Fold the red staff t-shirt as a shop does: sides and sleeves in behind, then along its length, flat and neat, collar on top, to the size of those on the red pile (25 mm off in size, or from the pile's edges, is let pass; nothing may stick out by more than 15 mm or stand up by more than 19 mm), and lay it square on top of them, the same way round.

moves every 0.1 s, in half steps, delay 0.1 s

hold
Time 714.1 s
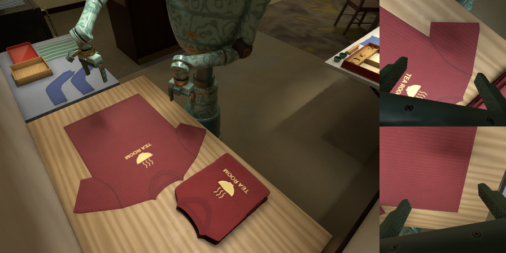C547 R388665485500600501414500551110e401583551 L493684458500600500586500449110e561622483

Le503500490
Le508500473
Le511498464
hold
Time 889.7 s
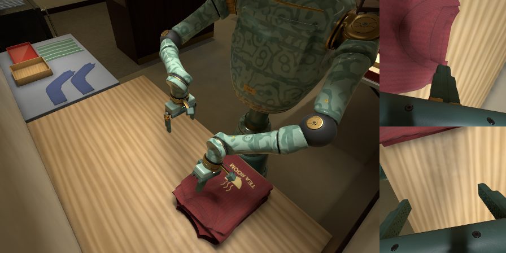C547 R495670410500600500422500437110e482614481 L512697348470591473429460442000e589610348

L546488451507500492500
L544490450507500490500
L545492447507500492500
L546492445507500492500
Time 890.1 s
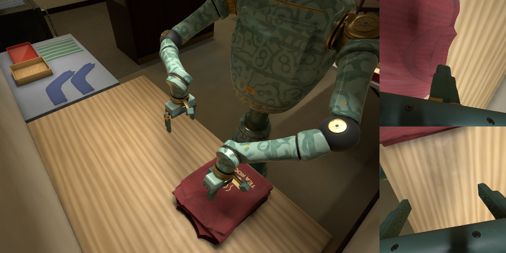C547 R495670410500600500422500437110e482614481 L521694338475595478427467440000e598606342

L543494448507500492500
L537496453504500493500
L527498466504500495500
L517500478
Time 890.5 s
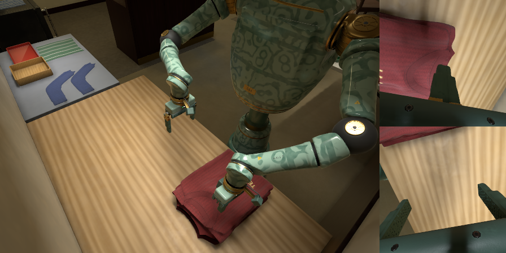C547 R495670410500600500422500437110e482614481 L530693327480597483425474439000e604604338

hold
L502500499
hold
hold
L500508500
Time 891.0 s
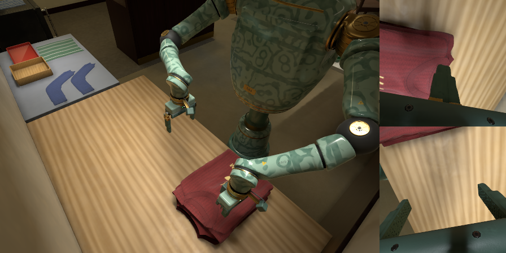C547 R495670410500600500422500437110e482614481 L532693324482597484425476439000e605603338

L500518500
L499532502
L498542501501500498500
L498548501
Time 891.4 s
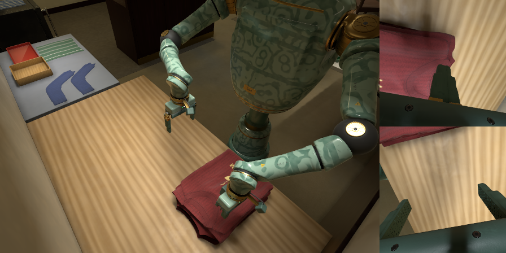C547 R495670410500600500422500437110e482614481 L532696324482597484425476439000e604606339

L498548501
L499550502502500501500
L499548502
L498548501
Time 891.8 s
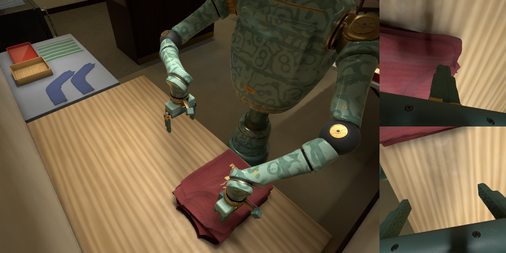C547 R495670410500600500422500437110e482614481 L532707324483597485425477439000e600612344

L498546501
L498536499500500500500
L500524500
L502512501
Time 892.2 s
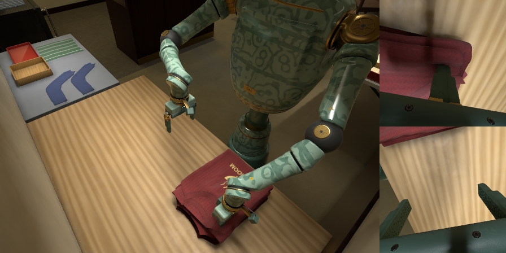C547 R495670410500600500422500437110e482614481 L531717324483597486424478438000e595619351

L500504500
hold
hold
hold
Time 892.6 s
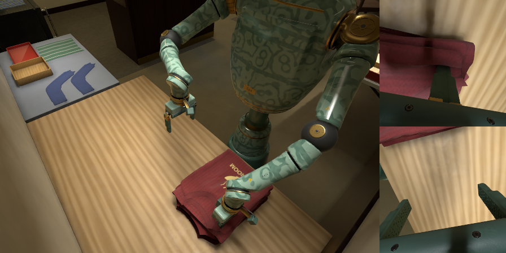C547 R495670410500600500422500437110e482614481 L531718324483597486424477439000e594620352

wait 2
L500502500
L500504500
hold
L499500502
hold
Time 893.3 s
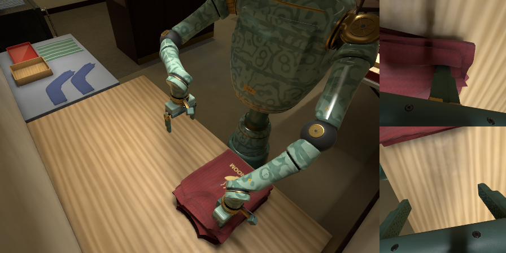C547 R495670410500600500422500437110e482614481 L531719324483597485424478438000e594620352

hold
L502502501
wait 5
L500502500
hold
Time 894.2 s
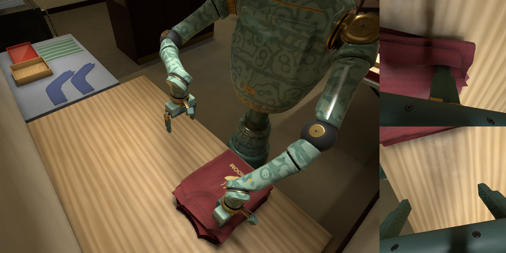C547 R495670410500600500422500437110e482614481 L531719324483597485424477439000e594620352

L503502497
L505500491
L505502489
L508502488
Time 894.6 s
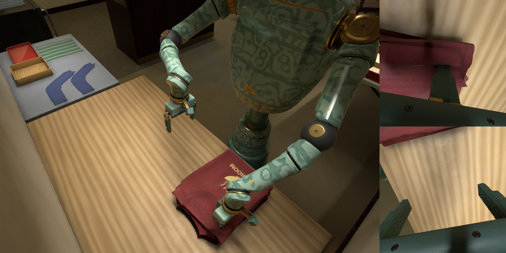C547 R495670410500600500422500437110e482614481 L532719323483597486424477439000e594620352

L507502490
L507502490
hold
hold
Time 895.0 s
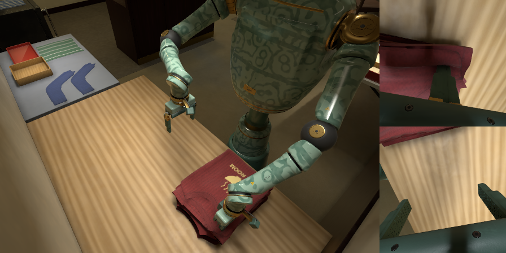C547 R495670410500600500422500437110e482614481 L532719322483597486424477438000e594621352

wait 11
L503502497
L506502493
L509502490
L512502489
L512502489
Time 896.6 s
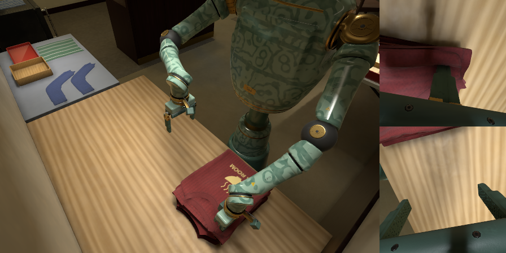C547 R495670410500600500422500437110e482614481 L533719321482597486424477439000e595621352

hold
hold
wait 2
L503500497
hold
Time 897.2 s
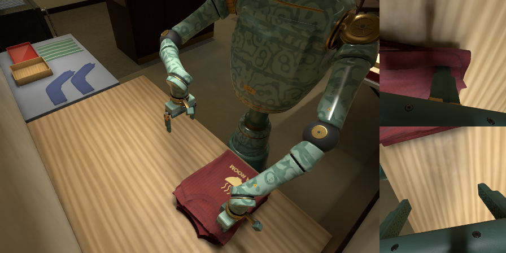C547 R495670410500600500422500437110e482614481 L534719320482597486425477438000e596621352

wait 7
L502502501
hold
L499502502
L497502503
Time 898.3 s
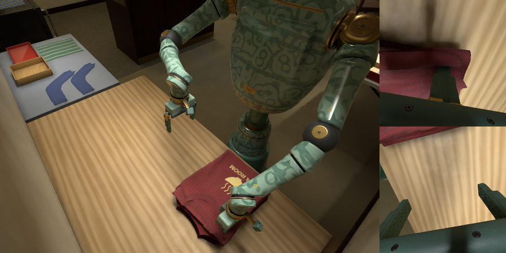C547 R495670410500600500422500437110e482614481 L534719319483597486425477438000e596621352

L496502505
L494502507
L493502508
L493502510
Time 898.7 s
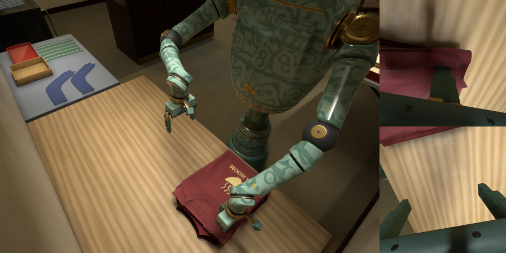C547 R495670410500600500422500437110e482614481 L534719320483597485424478438000e595621352

L493502510
L493502510500500500500
L494502507
hold
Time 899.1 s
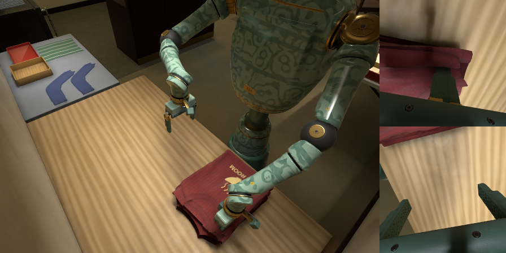C547 R495670410500600500422500437110e482614481 L533719321483597485424477438000e594621353

hold
hold
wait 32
L500498500500500500500
L499492502
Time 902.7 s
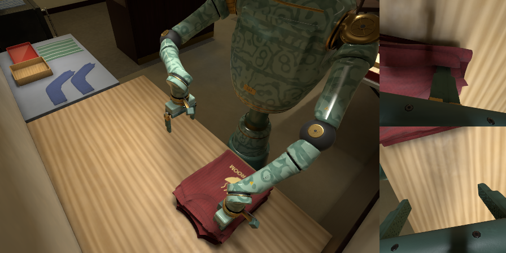C547 R495670410500600500422500437110e482614481 L532719321483597485424478438000e594621353

L498486506
L500470506
L503454503502500501500
L507444504502500499500
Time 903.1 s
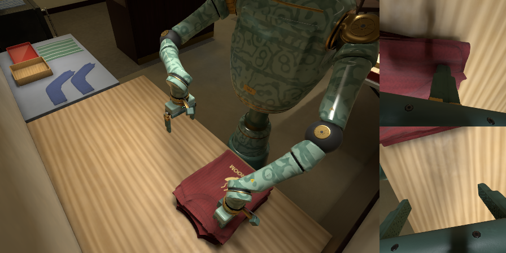C547 R495670410500600500422500437110e482614481 L532714322483597485424477438000e596619350

L510448507504500495500
L509466505
L504486501502500499500
hold
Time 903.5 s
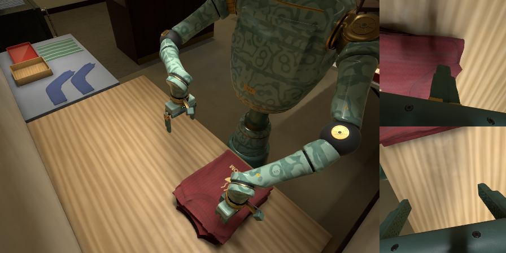C547 R495670410500600500422500437110e482614481 L534706323485598487424480438000e601612343

hold
L508478507503500497540
L519456514506500493540
L527446516507500492540
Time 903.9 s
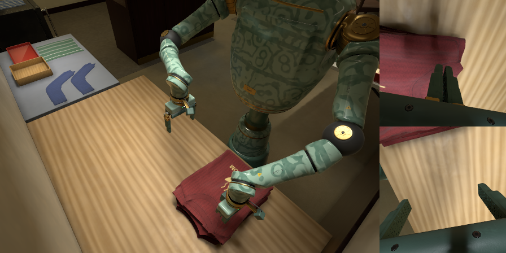C547 R495670410500600500422500437110e482614481 L535703324487598489424482438019e602611342

L534448518507500492540
L537448521507500492540e531462474
L543450525509500492537
L546452526509500492500
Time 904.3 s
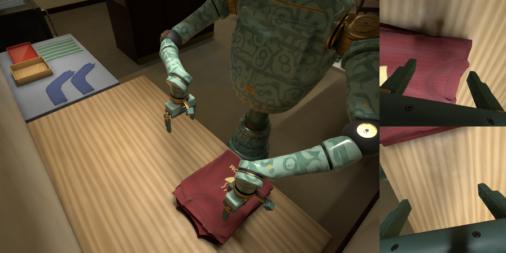C547 R495670410500600500422500437110e482614481 L542692328492599493423490437098e609604337

L550456527507500490500
L552460530507502492500
L548464529507502492500
L537474521506500493500
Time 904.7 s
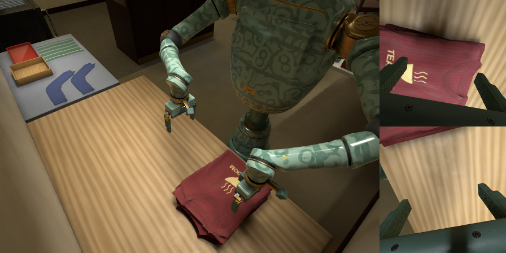C547 R495670410500600500422500437110e482614481 L552683334497600498422497437109e618598333

L525484516
hold
L503498503
hold
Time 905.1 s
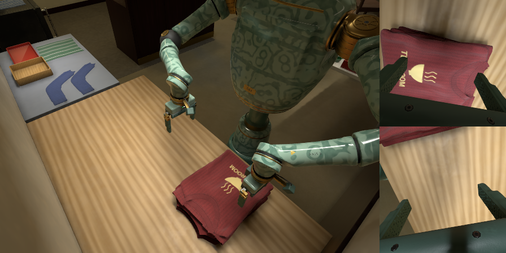C547 R495670410500600500422500437110e482614481 L556680337500600500422500437109e622595332

L502498501
R502498501
R503488503
R507478506
R510462509
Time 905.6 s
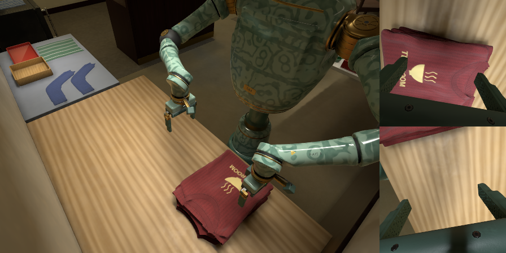C547 R495669410500600500422500437110e482614481 L556680337500600500422500437109e622595332

R513448512
R515440513
R517442513
R517442513
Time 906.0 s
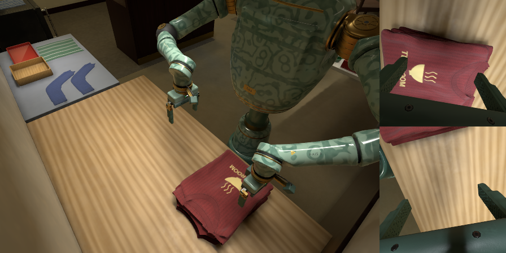C547 R498658413500600500422500437110e479608482 L556680337500600500422500437109e622595332

R517440513
R517440513
R515444513
R512456510
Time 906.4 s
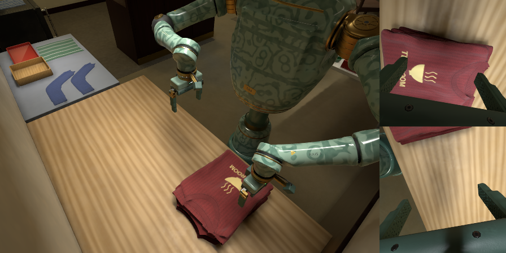C547 R501645416500600500422500437110e475599483 L556680337500600500422500437109e622595332

R508470507
R505486504
hold
hold
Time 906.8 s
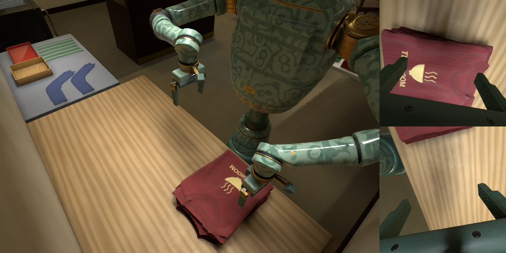C547 R502640417500600500422500437110e474594483 L556680337500600500422500437109e622595332

L498502493500500500460
L496508484498500501460
R500498500 L492516471494500507460
L490524457493500508464
L486532448491500510500
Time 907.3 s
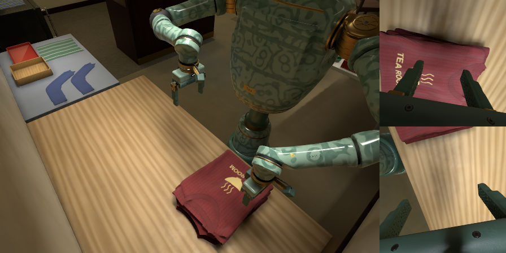C547 R502640417500600500422500437110e474593482 L555682333498600498422497437061e622596332

L483536445490500514500
L482542447490500514500
L481544451488500513500
L480546456488500513500
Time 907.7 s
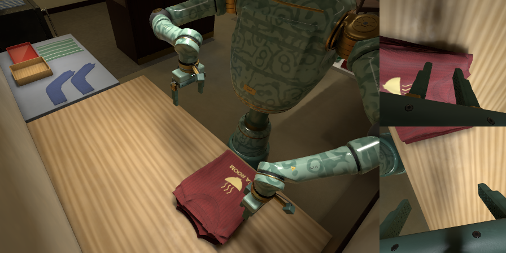C547 R502640417500600500422500437110e474593482 L552690322490599492423487437035e621601334

L478546460488500513500
L477550464490500512500
L477552470490500512500
L476556474493500510500
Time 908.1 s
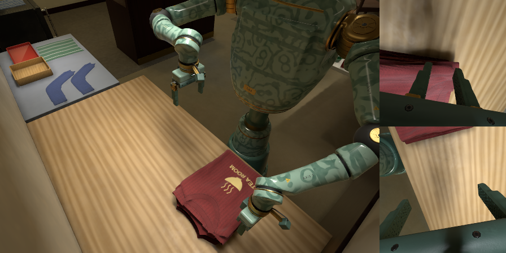C547 R502640417500600500422500437110e474593482 L548700313482597485425476439035e617607337

L479560479493500508500
L484564485494500507500
L488564490
L493558494497500503500
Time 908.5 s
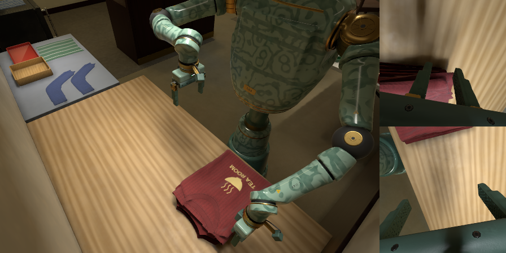C547 R502640417500600500422500437110e474593482 L544713308477595480426469440035e609616343

L497550497
L498536499
L499524502
hold
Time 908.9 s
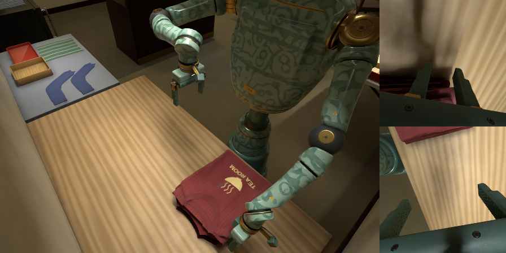C547 R502640417500600500422500437110e474593482 L543723307475595479426468440035e600624353

hold
hold
hold
hold
L497500503
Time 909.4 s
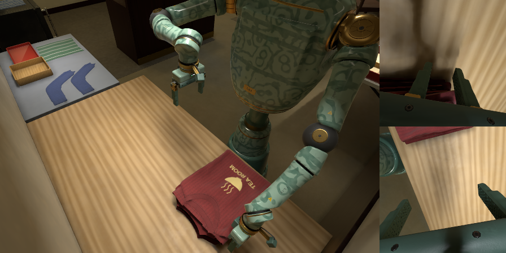C547 R502640417500600500422500437110e474593482 L543725307475595479426468440035e598626355

L494500507
L493500510
L493498510
L493498510
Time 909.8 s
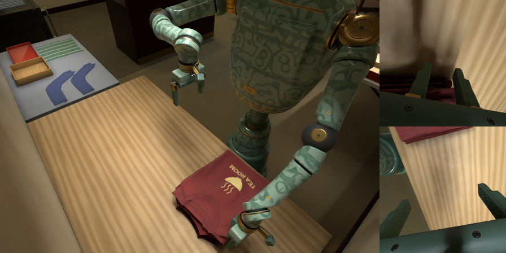C547 R502640417500600500422500437110e474593482 L541725309475595479426468441035e598626355

L493498508
L493500510
L493500510
L495500509
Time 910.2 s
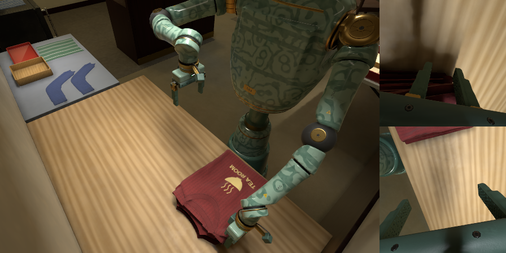C547 R502640417500600500422500437110e474593482 L540725311475595479426468440035e598626355

L496498507
L496498505
hold
hold
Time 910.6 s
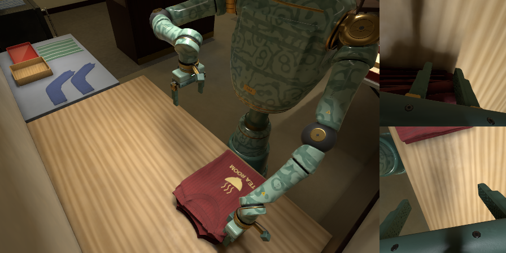C547 R502640417500600500422500437110e474593482 L539725312475595479426468440035e597625355

L502500501
L503500497
L506500493
L509498492
L509498490
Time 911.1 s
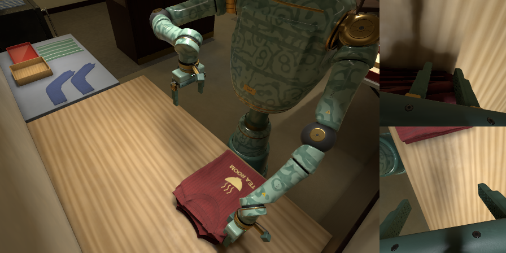C547 R502640417500600500422500437110e474593482 L539725311475595479427468440035e597626355

L509500490
L507500492
L504498495
hold
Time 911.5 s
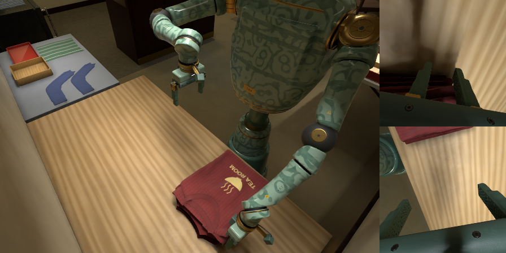C547 R502640417500600500422500437110e474593482 L541725309475595479426468440035e598626355

hold
hold
L502494501500500500465
L502488501
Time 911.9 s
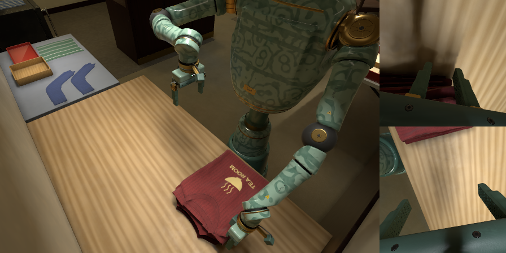C547 R502640417500600500422500437110e474593482 L541725309475595479426468440035e598626355

L502478501e520476468
L503468503501500498500
L505462504
L505460504502500499500
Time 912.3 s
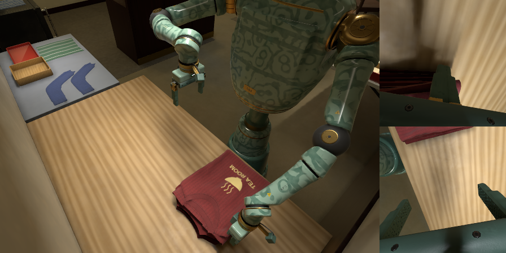C547 R502640416500600500422500437110e474593482 L541720309476595479426468440000e602621349

L505460504
L501462504502500499500
L492466514503500497500
L482468524503500497500
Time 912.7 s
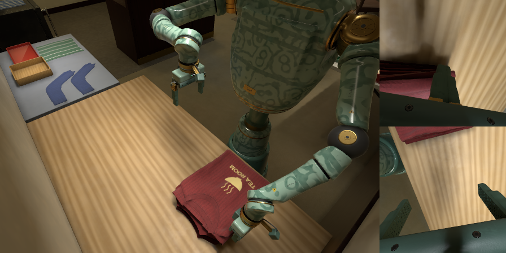C547 R502640417500600500422500437110e474593482 L542712310477595480426470440000e608615343

L479478529504500495500
L478490533
L475506536503502497500
L475516534503502497500
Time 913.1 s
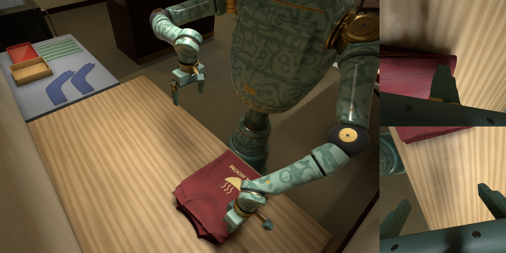C547 R502640417500600500422500437110e474593482 L537708316480596482425473439000e606613342

L482524526504500495500
L489528516
L496530507502500499500
L499530504502500499500
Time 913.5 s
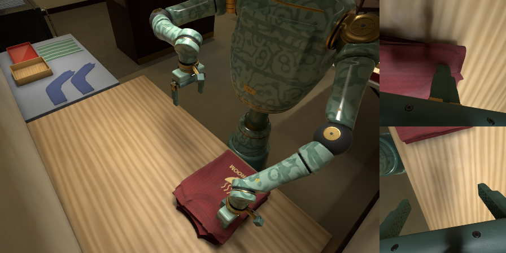C547 R502640417500600500422500437110e474593482 L534714321482597485424476439000e600617347

L502524501
L500516500
hold
hold
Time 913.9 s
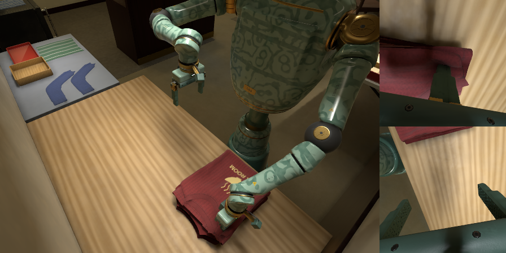C547 R502640417500600500422500437110e474593482 L534718321483597486424478439000e596620351

hold
L500502500
L500504500
L500504500
hold
